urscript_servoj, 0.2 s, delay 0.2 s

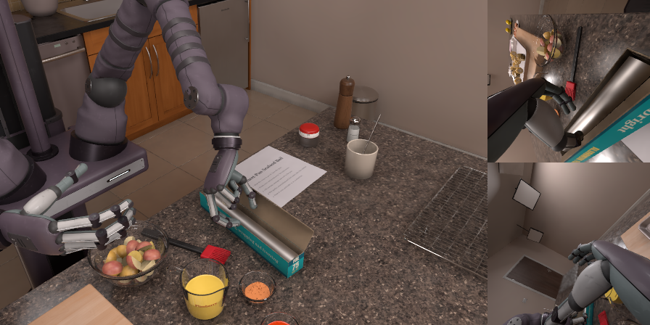R joints 10 19 -9 101 93 66 -34, 607 -151 294, 7 99 12, 100 -6 -6, 114, tips 15 -24 137, 21 109 141, 4 109 141, -13 110 136, -28 111 118. L joints -12 26 -1 104 5 29 -108, 639 144 73, 53 19 -83, 12 95 30, 40, tips 16 -11 140, 24 -66 141, 7 -67 141, -10 -36 58, -23 -35 52. Torso joints 534. Camera 1137 -405 700, -56 62 -55, 75 67 0
servoj([0.1829, 0.3326, -0.1565, 1.7670, 1.6318, 1.1537, -0.6001]) # right
rq_move(0) # right
set_thumb([0.015, -0.024, 0.137]) # right
set_index([0.021, 0.109, 0.141]) # right
set_middle([0.004, 0.109, 0.141]) # right
set_ring([-0.013, 0.110, 0.136]) # right
set_little([-0.028, 0.111, 0.118]) # right
servoj([-0.2107, 0.4522, -0.0215, 1.8103, 0.0940, 0.5016, -1.8885]) # left
rq_move(165) # left
set_thumb([0.016, -0.011, 0.140]) # left
set_index([0.024, -0.066, 0.141]) # left
set_middle([0.007, -0.067, 0.141]) # left
set_ring([-0.010, -0.036, 0.058]) # left
set_little([-0.023, -0.035, 0.052]) # left
set_torso([0.534])

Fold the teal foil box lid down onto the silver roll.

servoj([-0.1112, 0.3815, 0.0723, 1.7382, 0.2154, 0.6385, -1.9575]) # left
rq_move(155) # left
set_thumb([0.015, -0.012, 0.140]) # left
set_index([0.024, -0.072, 0.141]) # left
set_middle([0.007, -0.072, 0.141]) # left
set_ring([-0.009, -0.033, 0.069]) # left
set_little([-0.022, -0.032, 0.062]) # left
